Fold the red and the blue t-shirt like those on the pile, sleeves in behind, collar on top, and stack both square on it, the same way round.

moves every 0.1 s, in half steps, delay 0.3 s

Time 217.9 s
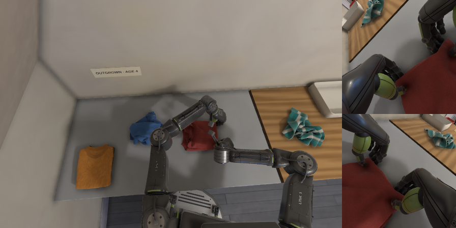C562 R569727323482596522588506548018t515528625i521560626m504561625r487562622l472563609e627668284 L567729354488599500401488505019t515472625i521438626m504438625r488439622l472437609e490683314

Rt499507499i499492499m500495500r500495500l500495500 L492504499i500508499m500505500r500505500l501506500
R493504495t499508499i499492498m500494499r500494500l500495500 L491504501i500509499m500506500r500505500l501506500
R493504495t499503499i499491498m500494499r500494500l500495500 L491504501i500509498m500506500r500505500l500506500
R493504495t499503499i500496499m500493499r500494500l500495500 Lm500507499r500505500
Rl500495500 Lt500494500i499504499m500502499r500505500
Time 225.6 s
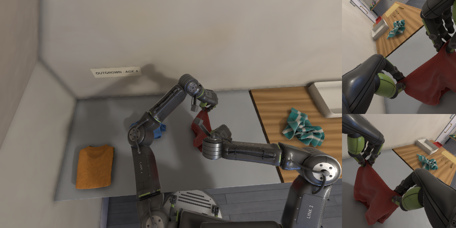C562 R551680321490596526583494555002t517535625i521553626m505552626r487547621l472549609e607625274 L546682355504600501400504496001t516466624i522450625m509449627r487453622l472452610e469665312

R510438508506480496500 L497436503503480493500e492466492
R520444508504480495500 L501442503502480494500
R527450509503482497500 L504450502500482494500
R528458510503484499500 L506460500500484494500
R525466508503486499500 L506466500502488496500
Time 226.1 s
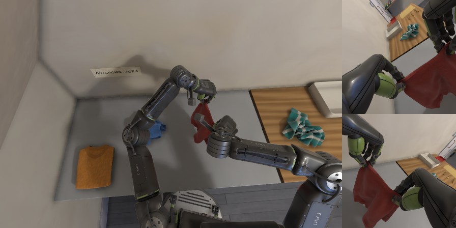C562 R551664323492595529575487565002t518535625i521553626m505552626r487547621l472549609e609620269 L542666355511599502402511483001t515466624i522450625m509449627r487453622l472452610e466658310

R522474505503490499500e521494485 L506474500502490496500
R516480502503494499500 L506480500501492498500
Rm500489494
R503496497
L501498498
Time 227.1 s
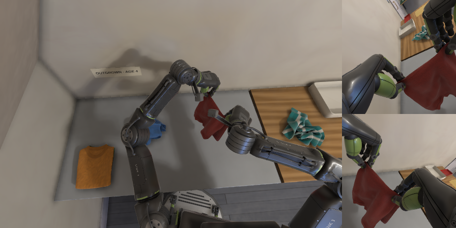C562 R559651327490595530563483576002t518536625i521553626m504551626r487547621l472549609e618618264 L544653357516599506407517467001t515465624i522451625m509449627r487453622l472452610e467652309

hold
hold
hold
hold
hold
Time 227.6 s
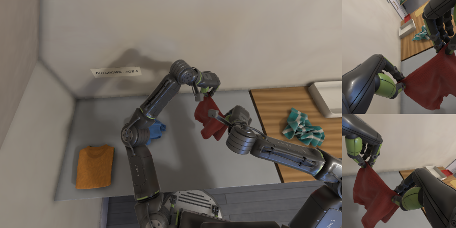C562 R559651327489595530562483576002t518536625i521553626m504551626r487547621l472549609e618618264 L544653357516599506407517467001t515465624i522451625m509449627r487453622l472452610e467652309

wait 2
B500500502
B500502509
B499505522
B499509537
B499511550
L494498498501500498500 B498513560
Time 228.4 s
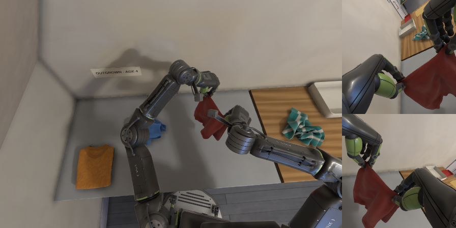C562 R558651327489595530562483577002t518536625i521553626m504551626r487547621l472549609e618618265 L543653357516599506408517466001t515465624i522451625m509449627r487453622l472452610e466652308

B498515568
R502496496 B498517573
B498517575
B497516573
B497515569
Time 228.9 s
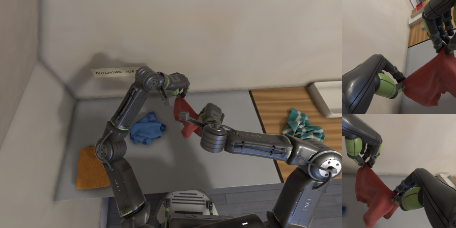C562 R529651328483595527546483587002t518536625i521553626m504551626r487547621l472549609e600618279 L509653355514599509416517449001t515465624i522451625m509449627r487453622l472452610e442652292

B498514562
B498512553
B499509542
B499506528
B500503514
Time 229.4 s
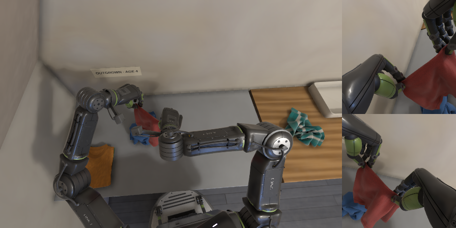C562 R490651321477595522521483596001t519536625i521553626m504550626r487547621l472549609e572618292 L464653342512598513432518429001t514465624i522451625m509449627r487453622l472452610e416652264

hold
B500500501
B500500502
B500501505
B500502506
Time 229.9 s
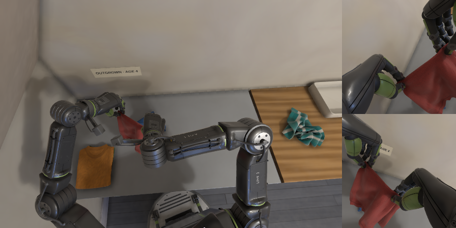C562 R478651317475595520512483598001t519536625i521553626m504550626r487547621l472549609e562618295 L449653334511598514439517423000t514465624i522451625m509449627r487453622l472452610e410652253

B500502508
B500502509
B500502510
B500503511
B499503513
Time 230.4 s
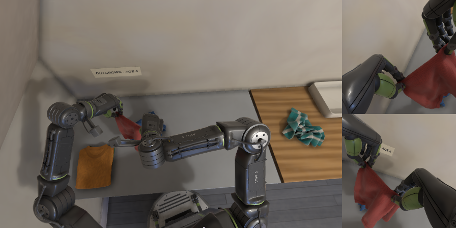C562 R476651316475595519511483598001t519536625i521553626m504550626r487547621l472549609e560618296 L447653333510598514440517422000t514465624i522451625m509449627r487453622l472452610e408652250

B499503514
B500503514
B500503515
B500504516
B500504517
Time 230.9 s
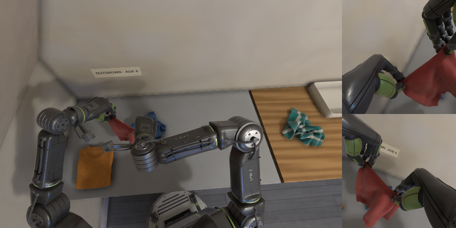C562 R470651313474595518507483598001t519536625i521553626m504550626r487547621l472549609e555618297 L441653329510598514444517419000t514465624i522451625m509449627r487453622l472452610e405652244

B500504517
B499504518
B499504518
B499504518
B500504517
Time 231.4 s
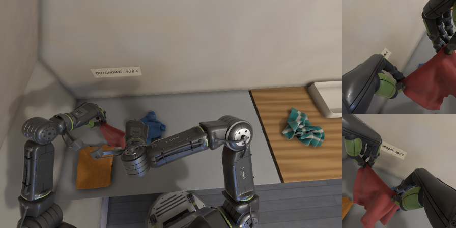C562 R461651309473595517500483599001t519536625i521553626m504550625r487547621l472549609e547618298 L431653323509598515449517416000t514465624i522451625m509449627r487453622l472452610e402652237

B500504517
B500504517
B499503517
B499503517
B500503516
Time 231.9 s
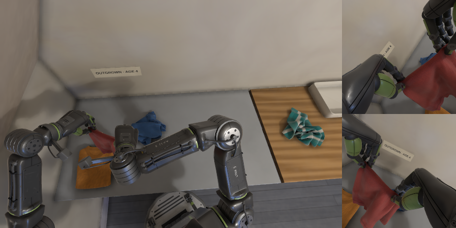C562 R453651303472595515494483598001t520536625i521553626m504550625r487547621l472549609e540618298 L422653315508598516455517412000t514465624i522451625m509449627r487453622l472452610e398652227

B500504515
B500504514
B500503513
B500502512
B499502511
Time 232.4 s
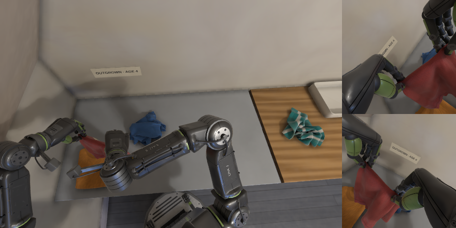C562 R446651298471595513488483598001t520536625i521553626m504550625r487547621l472549609e533618298 L414653308507598516460517410000t514465624i522451625m509449627r487453622l472452610e396652219

B500502510
B500502508
B500502507
B500502506
B500501504
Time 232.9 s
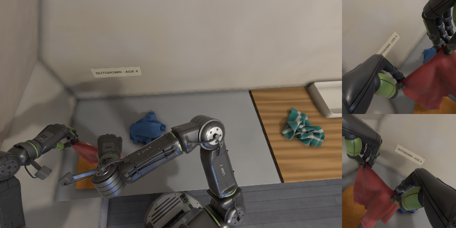C562 R441651294470595512483483597001t520536625i521553626m504550625r487547621l472549609e527618298 L409653303506598516464517408000t514465624i522451625m509449627r487453622l472452610e394652213

B500500502
hold
hold
hold
hold
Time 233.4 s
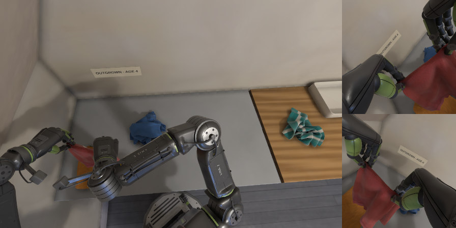C562 R439651292470595511481483597001t520536625i521553626m504550625r487547621l472549609e525618298 L406653300506598516466517408000t513465624i522451625m509449627r487453622l472452610e394652210

L503498499
hold
hold
hold
hold
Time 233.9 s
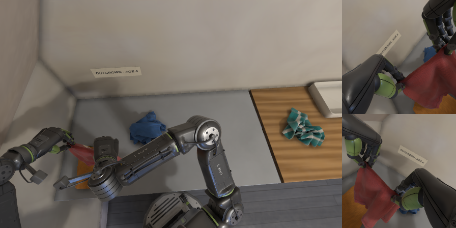C562 R439651292470595511481483597001t520536625i521553626m504550625r487547621l472549609e525618298 L406653301506598516466517408000t513465624i522451625m509449627r487453622l472452610e394652210

hold
hold
hold
hold
hold
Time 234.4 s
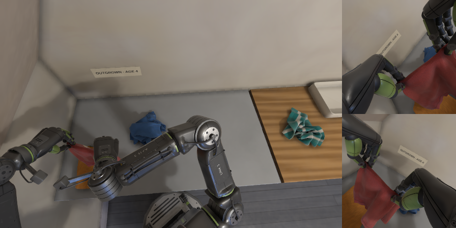C562 R439651292470595511481483597001t520536625i521553626m504550625r487547621l472549609e525618298 L406653301506598516466517408000t513465624i522451625m509449627r487453622l472452610e394652210

hold
hold
hold
hold
hold
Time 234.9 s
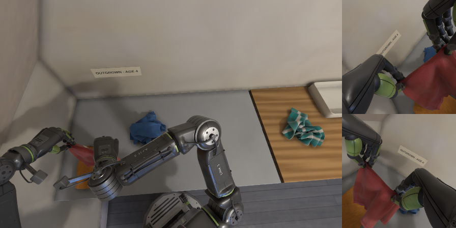C562 R439651292470595511481483597001t520536625i521553626m504550625r487547621l472549609e525618298 L406653301506598516466517408000t513465624i522451625m509449627r487453622l472452610e394652210

hold
hold
hold
hold
hold
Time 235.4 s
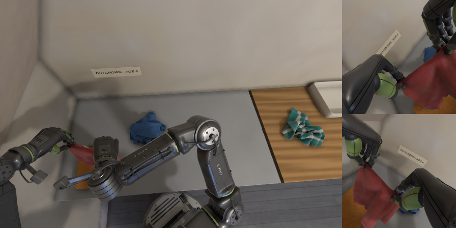C562 R439651292470595511481483597001t520536625i521553626m504550625r487547621l472549609e525618298 L406653301506598516466517408000t513465624i522451625m509449627r487453622l472452610e394652210

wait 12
R498498506500498500500 L498498504500498500500
R492498514502496501500 L492498510500496500500
R484500524502494501500 L482498516502494501500
R478500532502492501500 L476500522503492499500
R473502539502490501500 L468502526503490499500
R466506546504488502500 L456504532503486497500
R456512549504488502500 L449508535503486497500
R497504497496504498500 L492508503498502499500
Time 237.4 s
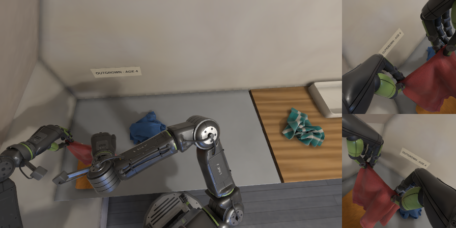C562 R436651297470595511477482596001t520536625i521553626m504550625r487547621l472549609e524620300 L404653304505598518469518407000t513465624i522451625m509449627r487453622l472452610e395652212

hold
hold
hold
hold
L503502499500500500500
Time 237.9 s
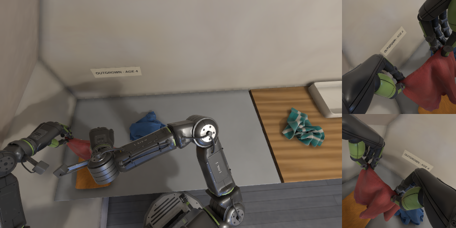C562 R433652300469594510475481595000t520536625i521553626m504549625r487547621l472549609e523622302 L402654307504598518471518406000t513465624i522451625m509449627r487453622l472452610e396652214

L507506499
L513510499
L518504499
hold
hold
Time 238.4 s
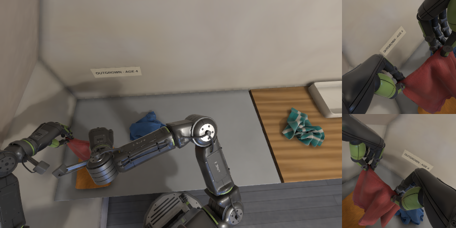C562 R433652300469595510475482595000t520536625i521553626m504549625r487547621l472549609e523622302 L402655307504598518471518406000t513465624i522451625m509449627r487453622l472452610e395653214

hold
hold
hold
hold
hold
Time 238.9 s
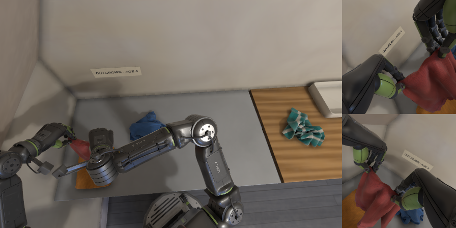C562 R433652300469595510475481595000t520536625i521553626m504549625r487547621l472549609e524622301 L404656306504598518471518406000t513465624i522451625m509449627r487453622l472452610e395654213

hold
hold
hold
hold
hold
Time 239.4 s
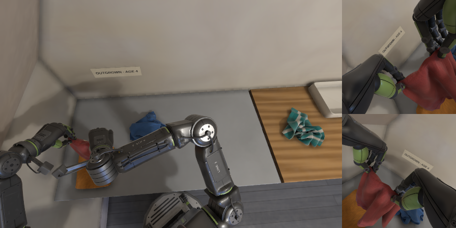C562 R433652300469595510475482595000t520536625i521553626m504549625r487547621l472549609e524622301 L404656306504598518471518406000t513465624i522451625m509449627r487453622l472452610e395654213

hold
hold
hold
hold
hold
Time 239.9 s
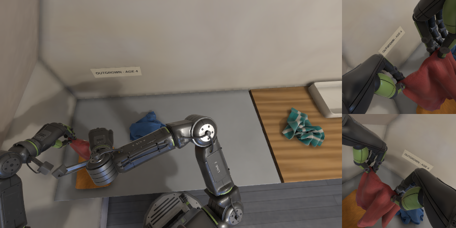C562 R433652300469595510475482595000t520536625i521553626m504549625r487547621l472549609e524622301 L404656306504598518471518406000t513465624i522451625m509449627r487453622l472452610e395654213

hold
hold
hold
hold
hold
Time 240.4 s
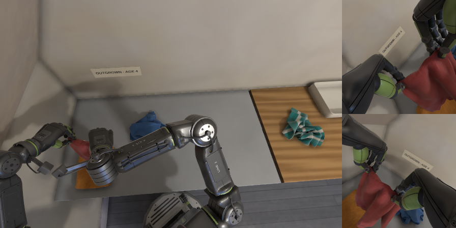C562 R433652300469595510475482595000t520536625i521553626m504549625r487547621l472549609e524622301 L404656306504598518471518406000t513465624i522451625m509449627r487453622l472452610e395654213

R504502500502500501500 L503500499502498501500
R508508501506498502500 L502504501506498500500
R509514504507498505500 L501508503511498500500
R508516506508498506500 L498508504513496499500
R508520508510496506500 L498510506515494500500
R509522510511494509500 L496512505517494501500
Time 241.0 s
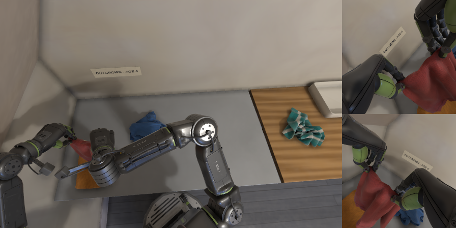C562 R434653300468594513474479594000t520536625i521553626m504549625r487547621l472549609e524622302 L404657307504598521471521407000t513465624i522451625m509449627r487453622l472452610e394655212

R506522516513494510500 L495514507520492500500
R503518519513494510500 L490514509520490500500
R494514519511490509500 L485512511517488501500
R486512522508486506500 L478508512514486502500
R476510527508484506500 L471508512513484501500
